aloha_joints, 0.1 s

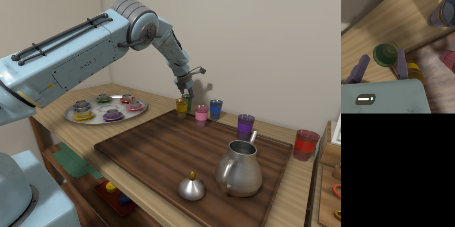R joints 11 59 33 64 -67 54 -142, 795 18 96, 42 -13 -90, -30 -95 0, 68. Torso joints 486. Base. Camera 104 -438 346, 70 60 -39, 65 -76 0
[0.195, 1.032, 0.570, 1.122, -1.176, 0.938, -2.484, 0.94, 0.486, 0.000, 0.000, 0.000]

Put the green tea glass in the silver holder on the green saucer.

[0.186, 1.055, 0.554, 1.135, -1.187, 0.901, -2.442, 0.94, 0.486, 0.000, 0.000, 0.000]
